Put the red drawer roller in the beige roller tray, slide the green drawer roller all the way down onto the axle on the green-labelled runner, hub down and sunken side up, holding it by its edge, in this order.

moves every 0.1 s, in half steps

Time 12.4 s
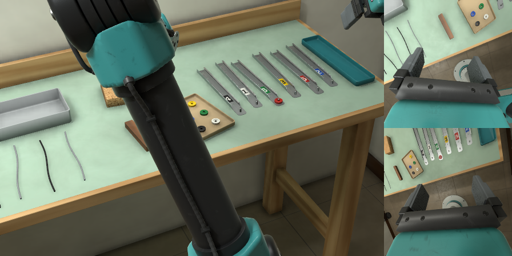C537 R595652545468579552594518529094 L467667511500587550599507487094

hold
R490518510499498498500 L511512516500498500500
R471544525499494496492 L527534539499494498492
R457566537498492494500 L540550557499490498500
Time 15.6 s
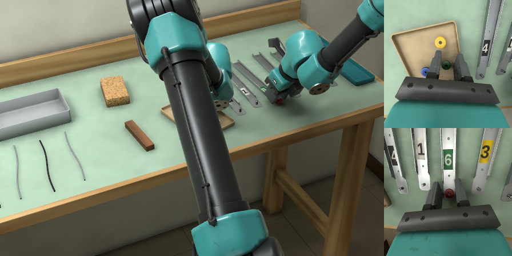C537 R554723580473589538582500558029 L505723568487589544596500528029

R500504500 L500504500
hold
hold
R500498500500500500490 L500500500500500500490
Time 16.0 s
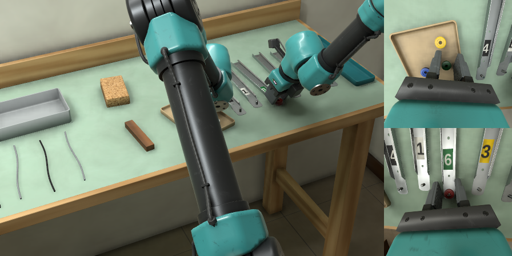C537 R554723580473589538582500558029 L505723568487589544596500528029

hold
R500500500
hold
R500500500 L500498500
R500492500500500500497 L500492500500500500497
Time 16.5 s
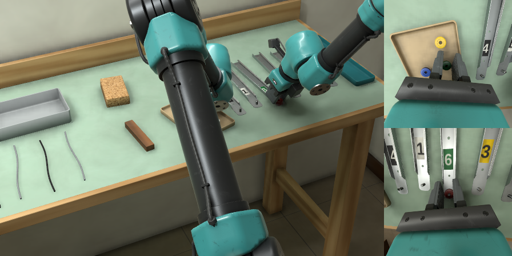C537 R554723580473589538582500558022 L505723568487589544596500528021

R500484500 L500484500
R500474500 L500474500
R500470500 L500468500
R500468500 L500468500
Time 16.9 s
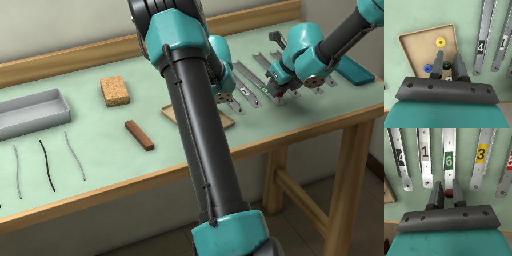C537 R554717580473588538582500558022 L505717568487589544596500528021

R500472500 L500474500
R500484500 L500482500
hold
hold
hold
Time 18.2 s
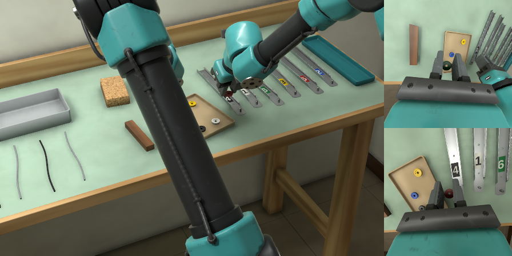C537 R518711572482589542592500539022 L477694548503585553577465553021

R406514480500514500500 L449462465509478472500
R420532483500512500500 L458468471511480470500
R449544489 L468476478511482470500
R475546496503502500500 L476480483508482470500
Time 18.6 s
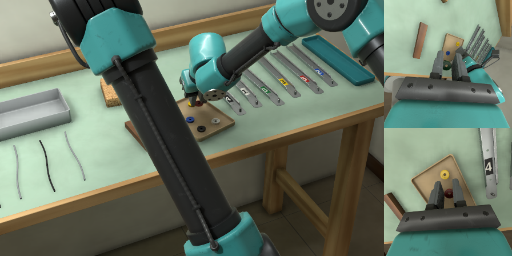C537 R501717568486589544595500531022 L468686541512578561558445560021

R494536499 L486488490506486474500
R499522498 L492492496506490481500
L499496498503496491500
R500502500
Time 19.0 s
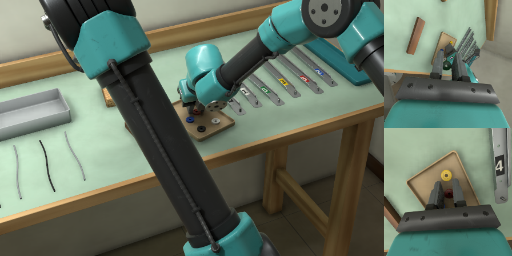C537 R500722568486588545595500531022 L466684540518574565545435561021

hold
hold
R500500500500500500503
R500498500500500500506
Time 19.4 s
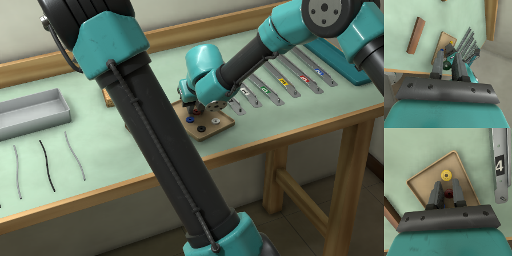C537 R500722568486588545595500531023 L466684540518574565545435561021

hold
R500496500 L501500502500500497500
R500482500500498503500 L515498504500498486500
R497464500501496509500 L532496507500498476500
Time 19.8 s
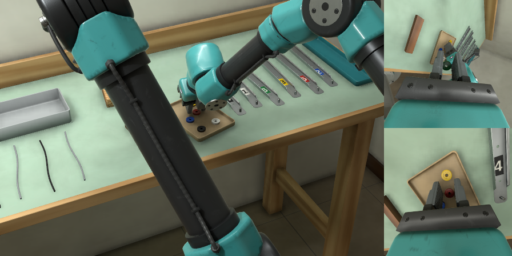C537 R500720568485588544595501531028 L467684540521573565541433562021

R497456500498490518500 L536494506501498470500
R499454496496484525500 L533492506499498467500
R503452493495482531500 L532492507500500466500
R504456492495482531507 L529494507500500466500
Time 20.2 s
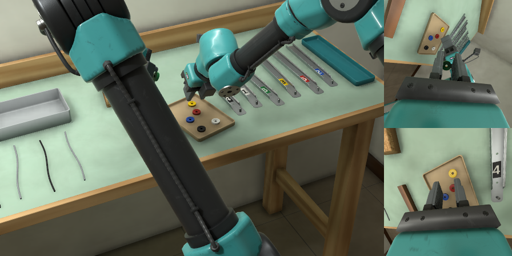C537 R500710567465585540590518541028 L475683542537566566523425562021

R507464493494484526500 L526494506499498471500
R504468492496488522500 L522496504500498478500
R504470495499490520507 L519496503501500480500
R508470490496488522500 L521494505500500476500
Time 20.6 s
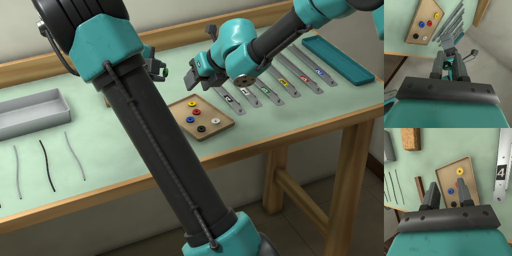C537 R501702565447578533580534549042 L480682543548558566508422562021

R510464486494484526503 L526492506501498470500
R511456485493482529500 L532492507502498467500
R513454484495482531500 L532494507499498467500
R512452486496482532500 L530492508499498467500
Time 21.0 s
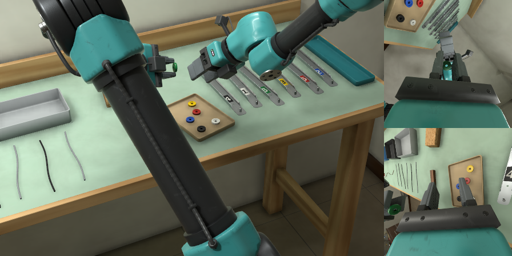C537 R503693562428566523565551556045 L486680545560545567488423562021

R512454486497482534500 L532492507500498466500
R512454486497482534500 L531492505500498466500
R512452486497482531500 L529490507502498467500
R514452488497482531500 L529492507502498467500
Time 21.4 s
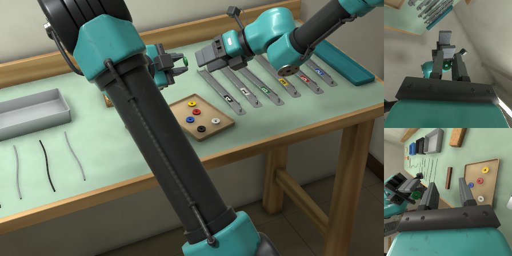C537 R506683559412547511542566562045 L493678546568528568468428562021

R512452486497482531500 L529492507500500466500
R514456485497482531500 L529492507499500467500
R514454485498482533500 L529492507499498467500
R515454487499482530500 L530492508500498468500
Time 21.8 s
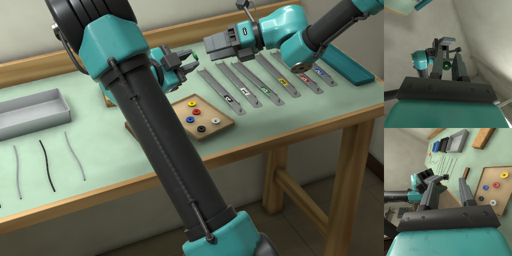C537 R509672556403524497517574565045 L500676548572510569450439562021

R514456488501484526500 L530490508501498470500
R510470493501490516500 L522494507501498480500
R505486497500496507500 L509498503
L503500500500500497500
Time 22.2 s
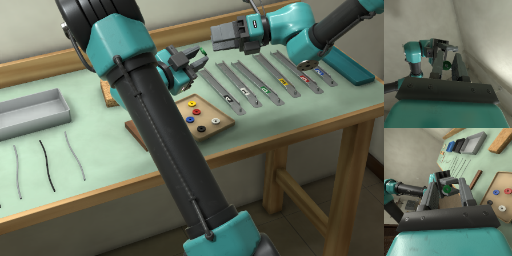C537 R512665554401512490502575566045 L504675549572499569441447561021

hold
L500500500
hold
hold
R494500495505504494487
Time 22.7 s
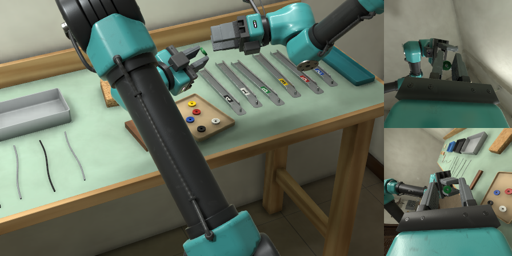C537 R511666554401512490503575567045 L505675549572498569440448561021

R486500490509506489500
R482500485511506488500
R482504485509506489500
R481504487508506490500
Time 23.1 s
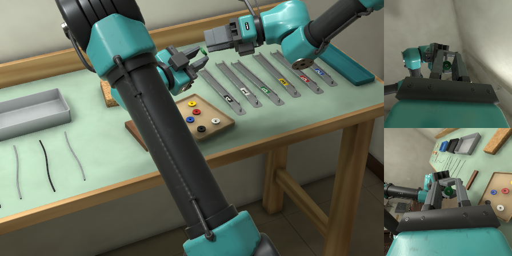C537 R508666551402521496512569571032 L505675549572498569440448561021

R483508490506504491500
R487506492
R493504497502502499500
hold
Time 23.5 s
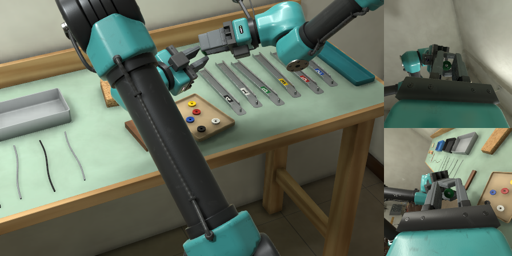C537 R505667550403524498515567573032 L505675549572498569440448561021

hold
hold
R500500500500500500488
hold
hold
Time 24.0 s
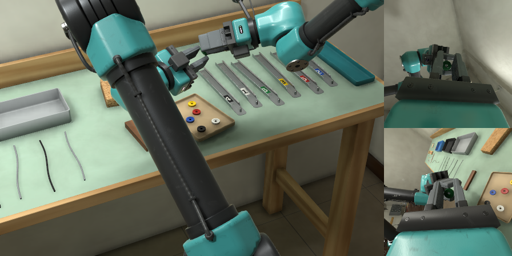C537 R505667550403524499516567573024 L505675549572498569440448561021

R500500500
R500500500500500500497
hold
hold
L500500500500500500515
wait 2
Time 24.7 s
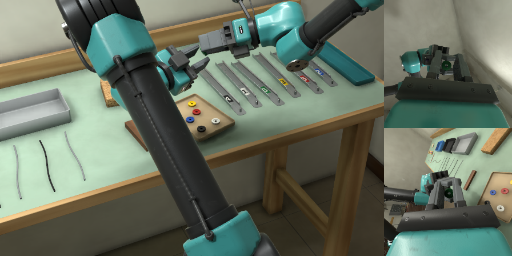C537 R505667549403524498515567573021 L505675549572498569440448561033

hold
R513494505500502497500 L489500495
R536486516504508492500 L470500485498496501500
R554496528507514485500 L454500476497492500500
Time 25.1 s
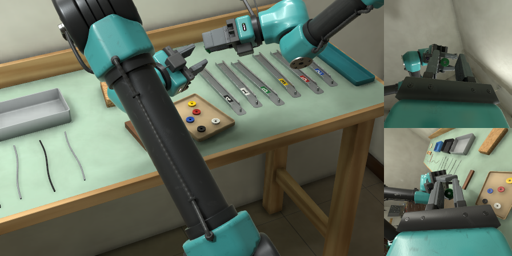C537 R509665551404527501519565573021 L501675547571499570440448560036

R562522533507516478500 L447500473497490500500
R561544531507516471500 L448502475497490500500
R559556529506516467500 L455500478497490500500
R557560529503516466500 L470500485
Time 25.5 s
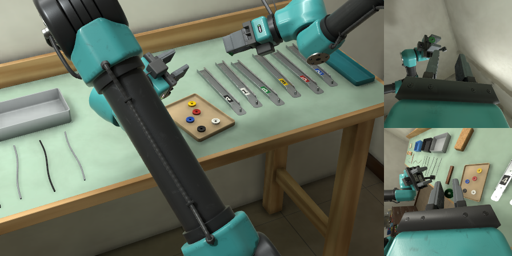C537 R522674558412545515540555573021 L490675542566500576435449557036

R557560529503516466500 L487500495
R558562530505514465500 L497500500500498500500
R558560530505514465500
R558560528504514468500 L500500500
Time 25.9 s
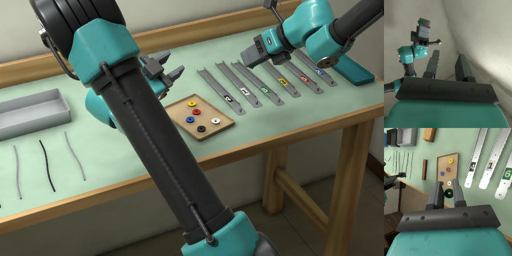C537 R535687565429565526561540569021 L489675541564500576434450556036

R560560526504514468500
R558560528505514465500
R559560529505512465500
R558564528505512465500
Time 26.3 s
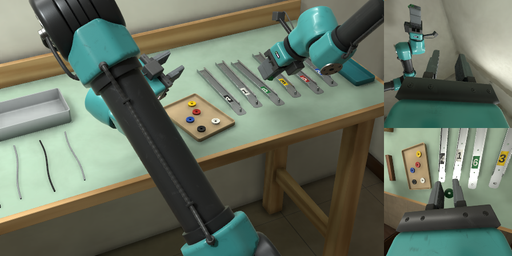C537 R548700571450579534575520563021 L489675541564500576434450556036

R554566526504512463500
R539564517503508469500
R524560510500506478500
R511544505498504487500
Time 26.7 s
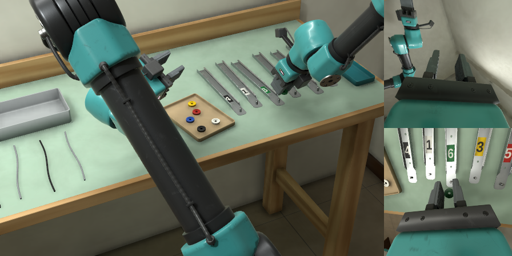C537 R557714575471588538581502558021 L489675541564500576434450556036

R503520500
R500506500
hold
hold
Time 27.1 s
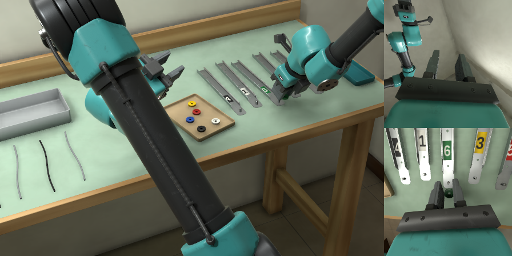C537 R557717576473589538582500557021 L489675541564500576434450556036

hold
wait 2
R491502511500500497500
R483504521
R484508519500500497500
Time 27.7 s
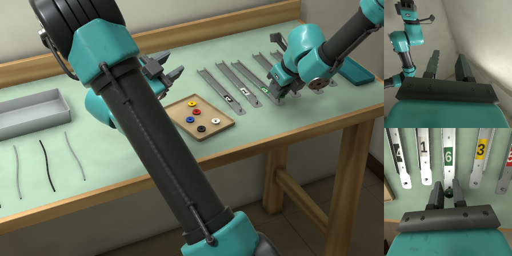C537 R555718578474589538582499557021 L489675541564500577434450556036

R491512511
R496512505
R501510502
R500508500
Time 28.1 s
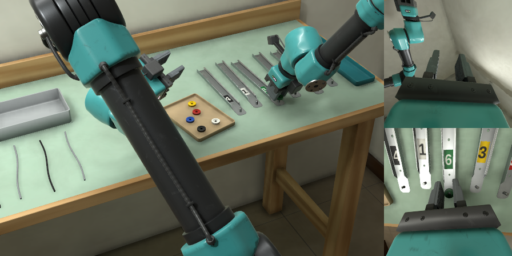C537 R555720579475589538582498557021 L489675541564500576434450556036

R500508500
hold
R500502500
hold
hold
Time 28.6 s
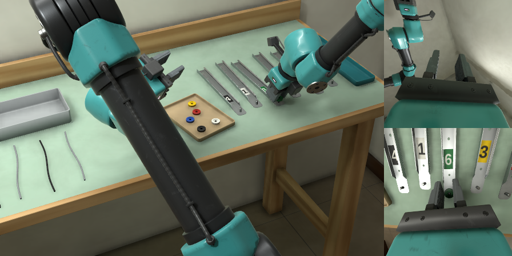C537 R554721579475589538582498557021 L489675541564500576434450556036

R500506500
R500512500
R500512500
R500506500
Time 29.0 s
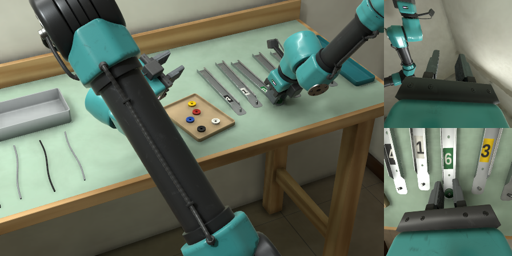C537 R554723579475589538582498558021 L489675541564500576434450556036

hold
hold
R500500500500500500503
R500498500500500500506
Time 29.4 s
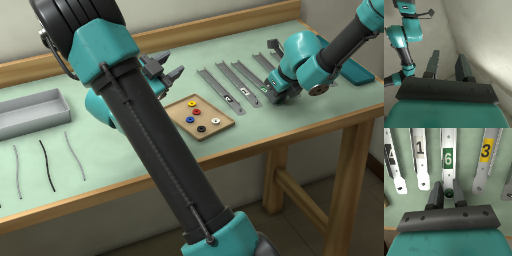C537 R554723579475589538582498557027 L489675541564500576434450556036

hold
R501494502
R501476502
R502454499500500500508
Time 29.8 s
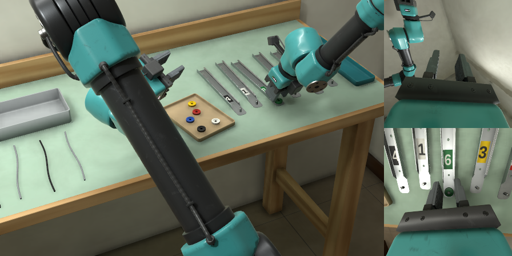C537 R555719580475589538582498557032 L489675541564500576434450556036

R506436488
R512428479
R516436477
R514454478
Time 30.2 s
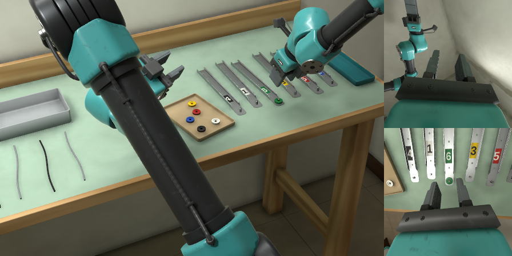C537 R557705575475589539582498557035 L489675541564500576434450556036

R510474486
hold
hold
hold
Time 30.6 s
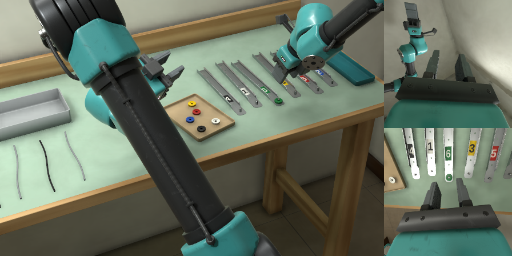C537 R558703574475589538582498557035 L489675541564500576434450556036

hold
hold
hold
hold
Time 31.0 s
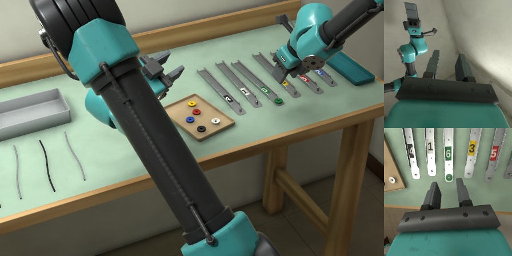C537 R558703574475589538582498557035 L489675541564500576434450556036

hold
hold
hold
hold
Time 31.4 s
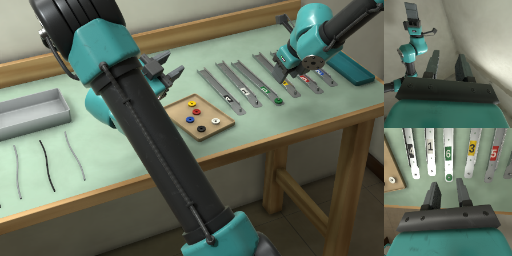C537 R558703574475589538582498557035 L489675541564500576434450556036

done
